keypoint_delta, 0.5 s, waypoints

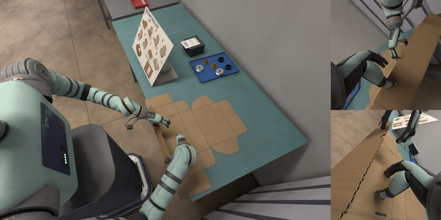R 57 794 251, 11 99 2, -9 -1 100, 52, tips 11 7 104, 17 74 106, 3 70 105. L -39 734 332, 33 94 -5, -93 34 12, 50, tips 11 -8 105, 18 -71 105, 3 -71 106. Base. Camera 1589, -2 87 50, 100 3 0

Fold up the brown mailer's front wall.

R501508499497501504499501495t502501500i501499500m500503500 L518512506513495499486506503t500493500i500500500m500500500 B500500500
